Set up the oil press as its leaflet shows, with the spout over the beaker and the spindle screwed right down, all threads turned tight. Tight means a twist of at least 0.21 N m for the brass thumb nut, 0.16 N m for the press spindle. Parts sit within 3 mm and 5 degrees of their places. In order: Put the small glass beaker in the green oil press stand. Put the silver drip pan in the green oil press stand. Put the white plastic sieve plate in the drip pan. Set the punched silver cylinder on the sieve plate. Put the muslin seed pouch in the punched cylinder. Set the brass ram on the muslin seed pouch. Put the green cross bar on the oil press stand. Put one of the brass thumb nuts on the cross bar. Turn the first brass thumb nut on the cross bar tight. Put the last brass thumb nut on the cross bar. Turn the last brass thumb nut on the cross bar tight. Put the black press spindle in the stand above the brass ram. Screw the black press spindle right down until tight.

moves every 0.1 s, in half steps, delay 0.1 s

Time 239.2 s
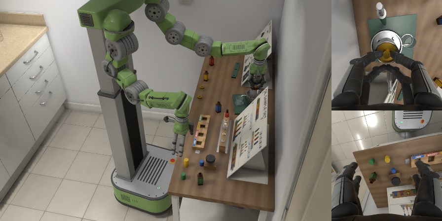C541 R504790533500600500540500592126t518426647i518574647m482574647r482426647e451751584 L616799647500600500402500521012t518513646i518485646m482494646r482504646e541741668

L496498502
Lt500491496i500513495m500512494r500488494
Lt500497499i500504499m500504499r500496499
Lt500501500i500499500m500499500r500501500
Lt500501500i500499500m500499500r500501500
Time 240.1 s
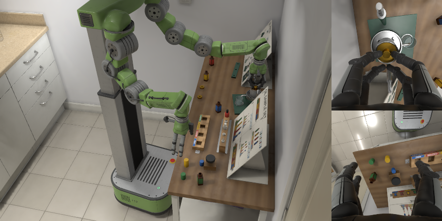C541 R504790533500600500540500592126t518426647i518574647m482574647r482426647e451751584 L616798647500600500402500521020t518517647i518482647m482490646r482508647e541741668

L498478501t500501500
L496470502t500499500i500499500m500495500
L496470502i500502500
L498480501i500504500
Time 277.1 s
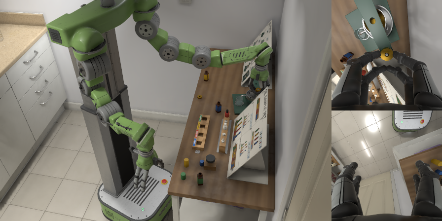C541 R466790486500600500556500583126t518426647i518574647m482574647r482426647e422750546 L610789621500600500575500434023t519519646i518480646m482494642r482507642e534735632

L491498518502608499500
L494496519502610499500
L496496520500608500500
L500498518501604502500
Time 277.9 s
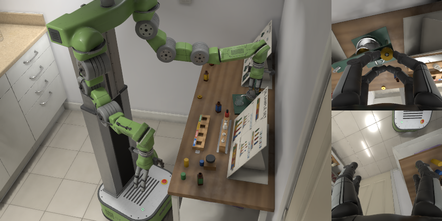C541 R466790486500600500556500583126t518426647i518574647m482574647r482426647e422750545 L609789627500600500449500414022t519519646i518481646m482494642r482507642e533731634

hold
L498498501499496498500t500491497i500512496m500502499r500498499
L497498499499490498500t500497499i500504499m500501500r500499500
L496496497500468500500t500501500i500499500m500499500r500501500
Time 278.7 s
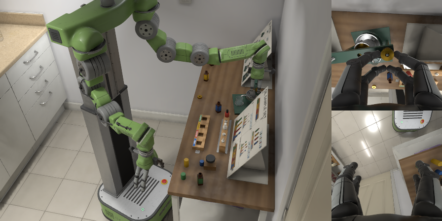C541 R466790486500600500556500583126t518426647i518574647m482574647r482426647e422750545 L609789625500600500495500400028t519523647i518478646m482492642r482509642e533734633

L501500484500390500500i500495500m500487503r500512503
L504498487499390498500t500502500i500497500m500487503r500512503
L507498487499392498500i500499500m500490503r500509503
L511498490500392500500i500501500m500494502r500506502
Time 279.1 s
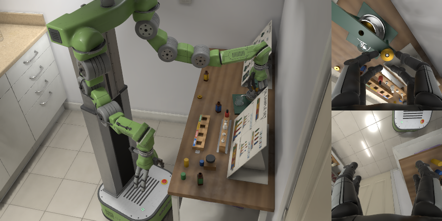C541 R466790486500600500556500583126t518426647i518574647m482574647r482426647e422750546 L611789622500600500576500435035t519526647i518474646m482479645r482521645e534735631

L512498492500390500500
L513498496500390500500
L513498500500392500500m500499500
L513496504499392498500r500501500
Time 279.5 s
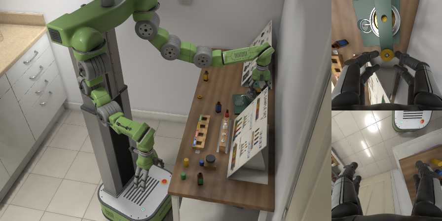C541 R466790486500600500556500583126t518426647i518574647m482574647r482426647e422750546 L614789620499600500600501501034t519525647i518475646m482476647r482524647e538733631

L513496507501390497500m500499500
L511496508500390500500
L508498512500392500500
L507498514500392500500
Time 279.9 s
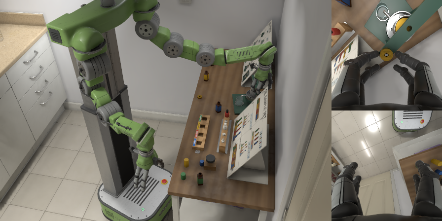C541 R466790486500600500556500583126t518426647i518574647m482574647r482426647e422750546 L617789622500600500560500580034t519525647i518475646m482475647r482525647e540732631

L503498514499390498500
L499498516499390498500
L497498517500392500500
L495496516500392500500
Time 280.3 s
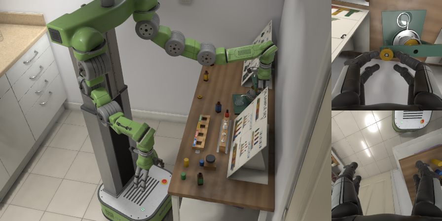C541 R466790486500600500556500583126t518426647i518574647m482574647r482426647e422750546 L618789625500600500493500600034t519525647i518475646m482475647r482525647e541732633

L490496516500392500500
L487498513500390500500
L486498512500390500500
L482500509500392500500
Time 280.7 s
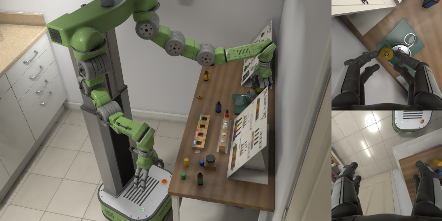C541 R466790486500600500556500583126t518426647i518574647m482574647r482426647e422750546 L616789629500600500417500556034t519525647i518475646m482475647r482525647e539735634

L480498505500396500500
L483498502500414500500
L487498502500438500500
L492498502500466500500
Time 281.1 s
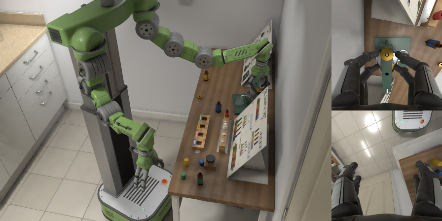C541 R466790486500600500556500583126t518426647i518574647m482574647r482426647e422750546 L613789629500600500400500500034t519525647i518475646m482475647r482525647e537739635

L496498500500488500500
L497498499500498500500
hold
hold
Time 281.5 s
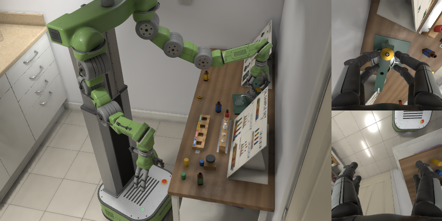C541 R466790486500600500556500583126t518426647i518574647m482574647r482426647e422750546 L613789629500600500401500489034t519525647i518475646m482475647r482525647e537739635

L497498499500502500500t500494500i500505500m500505500r500495500
L497498499500504500500
L498498501500510500500t500494500m500505500r500495500
L498498501500516500500t500500499i500505500m500505500r500495500
L503498501500534500500t500496499i500504499m500504499r500496499
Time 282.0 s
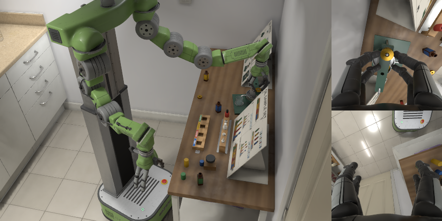C541 R466790486500600500556500583126t518426647i518574647m482574647r482426647e422750546 L613789629500600500400500496026t519521647i518479647m482480647r482520647e537739635

L506498499500558500500t500492497i500511497m500509497r500491497
L510498497500586500500t500488496i500514495m500512495r500488495
L513496494500608500500t500490497i500512496m500508497r500492497
L513496489500616500500t500490497i500514495m500506498r500495498
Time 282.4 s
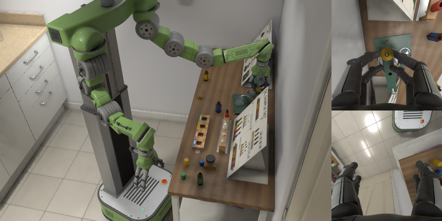C541 R466790486500600500556500583126t518426647i518574647m482574647r482426647e422750546 L615789629499600500410500544024t519520646i518480647m482490643r482510643e539735634

L509496487499618498500t500489496i500516494m500504499r500497499
L505496484499618498500r500496499
L503496483500618500500m500502499r500497499
L497496481500618500500
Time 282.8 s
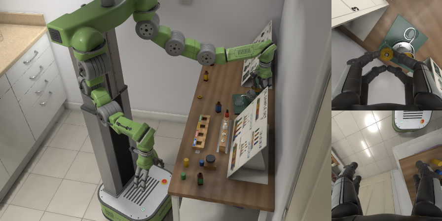C541 R466790486500600500556500583126t518426647i518574647m482574647r482426647e422750546 L618789625499600500487500599024t519519646i518480646m482493642r482507642e541731633

L494496483499618498500
L489496483499618498500
L486496485502618499500
L483498488502618499500
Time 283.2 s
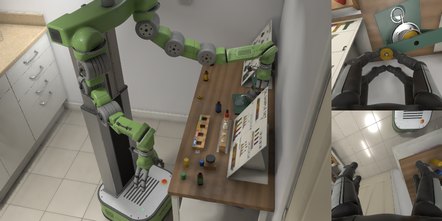C541 R466790486500600500556500583126t518426647i518574647m482574647r482426647e422750546 L617789622500600500560500580024t519519646i518480646m482493642r482507642e540732631

L480498492500618500500
L479496497500618500500e488514499
L478498500501618502500
L479498504501618502500
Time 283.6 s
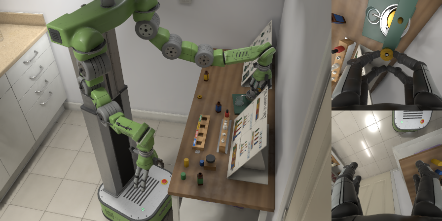C541 R466790486500600500556500583126t518426647i518574647m482574647r482426647e422750546 L613789620500600500600500494023t519519646i518480646m482493642r482507642e537735631

L479496508500618500500
L482496513500618500500
L486498516500618500500
L488498517500618500500
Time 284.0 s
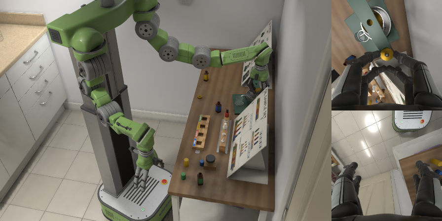C541 R466790486500600500556500583126t518426647i518574647m482574647r482426647e422750546 L610789622500600500568500426023t519520646i518480646m482493642r482507642e533735632

L492496520500618500500
L496496520500618500500
L501498520502614499500
L501496515502592499500
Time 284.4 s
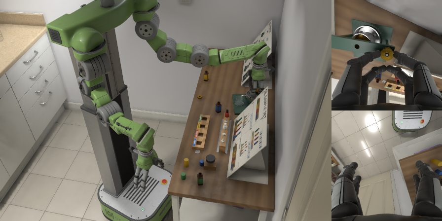C541 R466790486500600500556500583126t518426647i518574647m482574647r482426647e422750545 L609790626500600500476500403023t519520646i518480646m482493642r482507642e532733633

L501496511500564500500
L501498506500534500500
hold
L498496501
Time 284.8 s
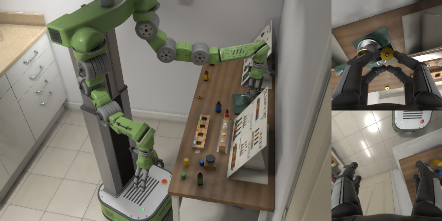C541 R466790486500600500556500583126t518426647i518574647m482574647r482426647e422750545 L609790627500600500448500414023t519520646i518480646m482493642r482507642e533732634

hold
Lt500491497i501512496
L498496501500498500500t500497499i500504499m500501500r500499500
L497496499499492498500t500501500i500499500m500499500r500501500
L496498496499468498500t500501500m500498500r500502500
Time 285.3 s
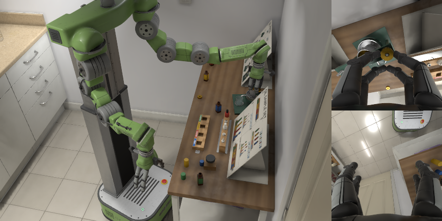C541 R466790486500600500556500583126t518426647i518574647m482574647r482426647e422750545 L609789627500600500451500413025t519521647i518480646m482493642r482507642e532732634

L494498492500442500500t500502500i500498500m500498500r500502500
L494498487500418500500t500502500i500497500m500497500r500503500
L496498484500400500500t500505500i500495500m500492501r500508501
L499500485500392500500i500497500m500488503r500512503
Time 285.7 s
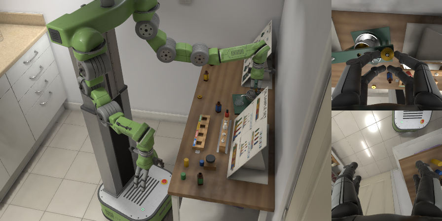C541 R466790486500600500556500583126t518426647i518574647m482574647r482426647e422750545 L609789625500600500495500400030t519523647i518477646m482490642r482510642e532734633

L502498486500392500500t500502500m500488503r500512503
L504498485500392500500t500499500m500491503r500509503
L507498487500390500500m500494502r500506502
L509498491500390500500
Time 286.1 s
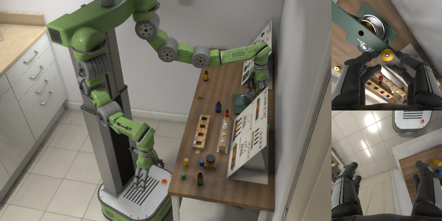C541 R466790486500600500556500583126t518426647i518574647m482574647r482426647e422750545 L610789622500600500569500428035t519526647i518475646m482478646r482522646e534735631

L512498492499390498500
L513498496501392497500
L513498500500392500500m500499500r500501500
L514496502500392500500
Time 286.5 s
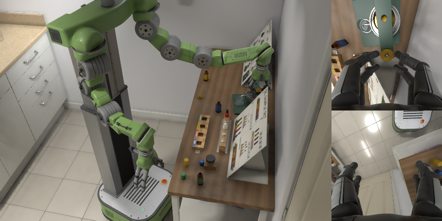C541 R466790486500600500556500583126t518426647i518574647m482574647r482426647e422750546 L613789620500600500600500501034t519525647i518475646m482476647r482524647e538734631

L513498507500390500500
L512498510499390498500
L508498512499390498500
L506496513500392500500
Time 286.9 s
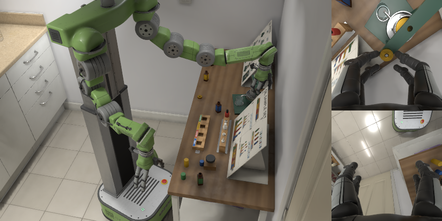C541 R466790486500600500556500583126t518426647i518574647m482574647r482426647e422750546 L617789622500600500560500580034t519525647i518475646m482475647r482525647e540732631

L503496514500392500500
L499496516502392499500
L497498517500390500500
L495498516499390498500
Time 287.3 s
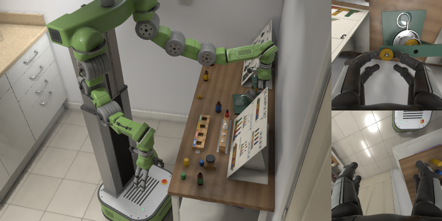C541 R466790486500600500556500583126t518426647i518574647m482574647r482426647e422750546 L618789626500600500483500599034t519525647i518475646m482475647r482525647e541732633

L490498516499392498500
L487498513500392500500
L486498512500392500500
L482498509500392500500
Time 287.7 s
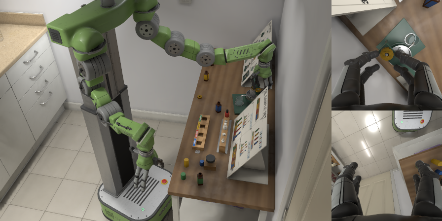C541 R466790486500600500556500583126t518426647i518574647m482574647r482426647e422750546 L616789628500600500423500564034t519525647i518475646m482475647r482525647e539736634

L481498507500394500500
L484498504500414500500
L487498502500438500500
L491498500500466500500
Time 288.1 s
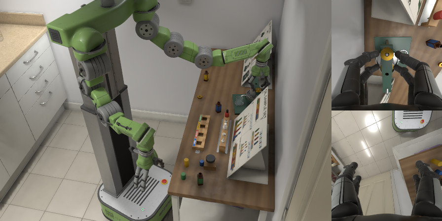C541 R466790486500600500556500583126t518426647i518574647m482574647r482426647e422750545 L613789630500600500400500495034t519525647i518475646m482475647r482525647e537739635

L495498498500486500500
L497498499
hold
hold
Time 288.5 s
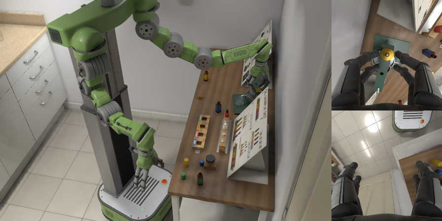C541 R466790486500600500556500583126t518426647i518574647m482574647r482426647e422750545 L613789629500600500401500489034t519525647i518475646m482475647r482525647e537739635

hold
L496498502500504500500t500494500i500505500m500505500r500495500
L498498501500506500500
L498498501500508500500t500494500m500505500r500495500
L500498500500516500500t500500499i500505500m500505500r500495500
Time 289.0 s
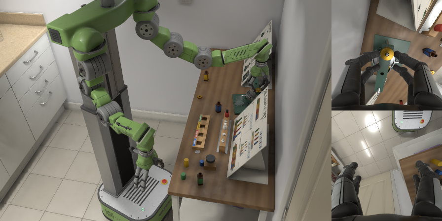C541 R466790486500600500556500583126t518426647i518574647m482574647r482426647e422750545 L613789630500600500400500493027t519522647i518478647m482479647r482521647e537739635

L502498499500536500500t500495498i500506498m500505498r500495498
L506498499500558500500t500490496i500512496m500510496r500490496
L509498496500586500500t500486495i500517493m500514494r500486494
L512496492500606500500t500488496
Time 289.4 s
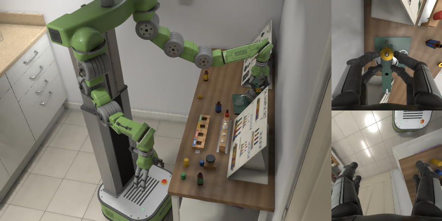C541 R466790486500600500556500583126t518426647i518574647m482574647r482426647e422750545 L615790629500600500406500534023t519519646i518480646m482489643r482511643e538737635

L513496489500616500500i500517494
L509496487500618500500t499488496m500503499r500497499
L505496484499618498500
L501496484499618498500
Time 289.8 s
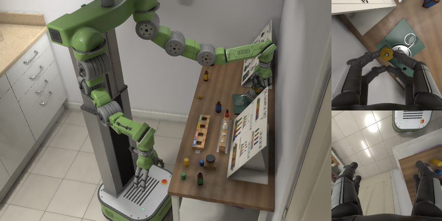C541 R466790486500600500556500583126t518426647i518574647m482574647r482426647e422750546 L618790627500600500456500590023t519519646i518480646m482493641r482507641e541733633

L497496481500618500500
L494496483500618500500
L489496483500618500500
L486496485500618500500
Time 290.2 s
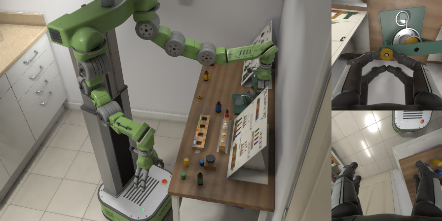C541 R466790486500600500556500583126t518426647i518574647m482574647r482426647e422750546 L617790623500600500551500586023t518519646i518480646m482493641r482507642e540732632

L483496488500618500500
L480498492500618500500
L479498497500618500500
L478496500500618500500e484514499
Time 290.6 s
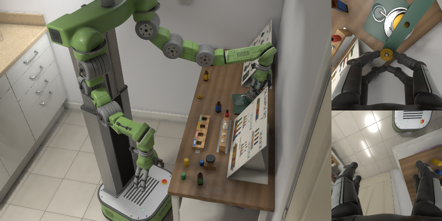C541 R466790486500600500556500583126t518426647i518574647m482574647r482426647e422750546 L615790620500600500596500527023t518519646i518480646m482493641r482507642e538733631

L478498504500618500500e487514500
L479498508500618500500
L481496512500618500500
L485496514502618499500
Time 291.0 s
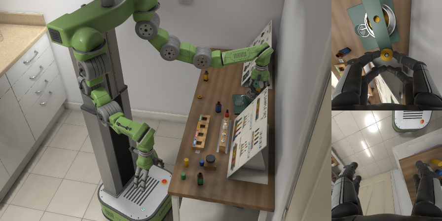C541 R466790486500600500556500583126t518426647i518574647m482574647r482426647e422750546 L611790621500600500582500443023t518519646i518480646m482493641r482507642e534736631

L488498517502618499500
L492498520500618500500t501489496i499517493
L496496520500618500500
L499496521500614500500
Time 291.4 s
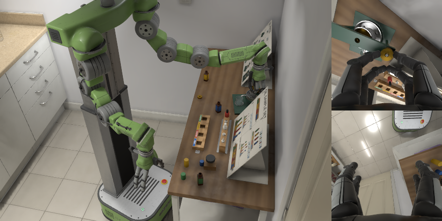C541 R466790486500600500556500583126t518426647i518574647m482574647r482426647e422750546 L609790625500600500497500400023t519519646i518480646m482493641r482507642e532735633

L502496517502592499500i499517494
L503496510502564499500
L501496506500534500500
hold
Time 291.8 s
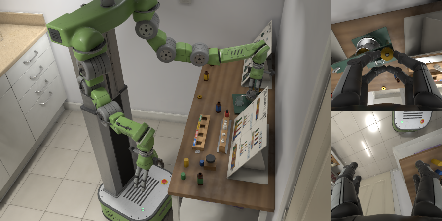C541 R466790486500600500556500583126t518426647i518574647m482574647r482426647e422750546 L609790627500600500450500413023t519520647i518481646m482493641r482507642e533733634

hold
hold
L498496501500498500500t500494498i499508497m500501500r500499500
L497498499500492500500t501500500i500501500m500501500r500499500
L496498496502468499500t500501500i500499500m500499500r500501500
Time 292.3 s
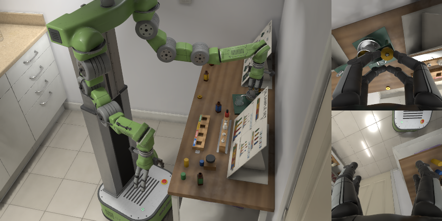C541 R466790486500600500556500583126t518426647i518574647m482574647r482426647e422750546 L609790627499600500449500414023t519520647i518481646m482493642r482507642e533732634

L494498492502442499500t500501500i500498500m500498500r500502500
L496498487499416498500t500501500i500498500m500497500r500503500
L496498484499396498500t500502500i500497500m500497500r500503500
L498498483500388500500t500504499i500495499m500490502r500510502
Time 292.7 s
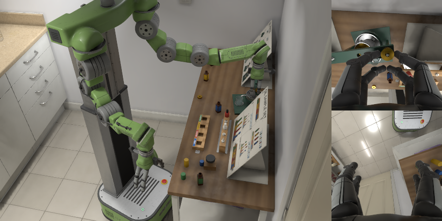C541 R466790486500600500556500583126t518426647i518574647m482574647r482426647e422750545 L609790625500600500496500400029t519523647i518478647m482491642r482509642e532735633

L501498484500388500500t499503500i500497500m500488504r500512504
L506500486500386500500t499501500m500488504r500512504
L510498488500386500500m500492503r500508503
L511498490500386500500m500495501r500505501
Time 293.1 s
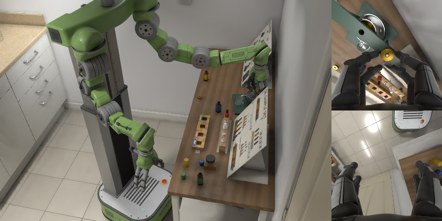C541 R466790486500600500556500583126t518426647i518574647m482574647r482426647e422750546 L610790622500600500572501431035t518526647i518475646m482479646r482521646e535735631

L513498494499386498500
L514498497499386498500
L513498500500386500500m500499500
L513496504500388500500
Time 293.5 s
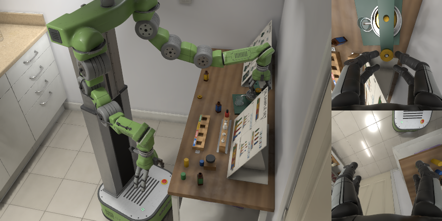C541 R466790486500600500556500583126t518426647i518574647m482574647r482426647e422750546 L614790621500600500600500509034t518525647i518475647m482476646r482524646e538734631

L513496507499386498500
L510498511499386498500
L507498514500388500500
L505498515500386500500
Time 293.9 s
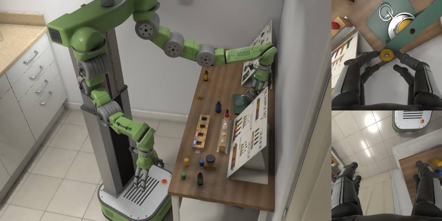C541 R466790486500600500556500583126t518426647i518574647m482574647r482426647e422750546 L617790623500600500551500586034t518525647i518475647m482475646r482525646e540732632

L504496516500386500500
L497496517500386500500
L493496517502386499500
L488500517500388500500
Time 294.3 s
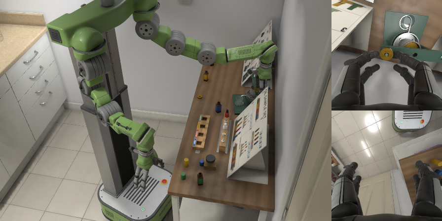C541 R466790486500600500556500583126t518426647i518574647m482574647r482426647e422750546 L618790626500600500469500595034t518525647i518475647m482475646r482525646e541733633

L487498515499388498500
L486498512500386500500
L482498509500386500500
L481498507500388500500
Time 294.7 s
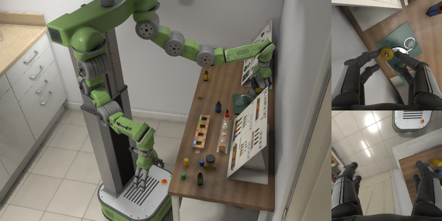C541 R466790486500600500556500583126t518426647i518574647m482574647r482426647e422750546 L616790629500600500413500549034t518525647i518475647m482475646r482525646e538737635

L481498503500388500500
L481498498500386500500
L480498496500390500500
L484498495500412500500
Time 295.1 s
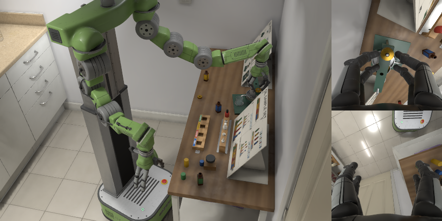C541 R466790486500600500556500583126t518426647i518574647m482574647r482426647e422750546 L612790629500600500409500459034t518525647i518475647m482475646r482525646e536741635

L488496495500438500500
L492498497500466500500
L493498499500486500500
hold
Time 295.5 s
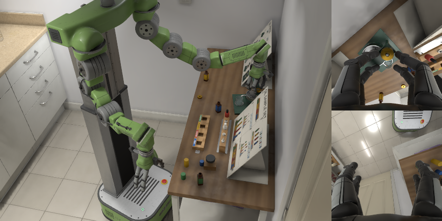C541 R466790486500600500556500583126t518426647i518574647m482574647r482426647e422750546 L610790628500600500426500433034t518525647i518475647m482475646r482525646e534742634

hold
hold
hold
L498498501500502500500t500496499i500503500m500502500r500498500
L498498501500504500500t500494499i500505500m500504500r500496500
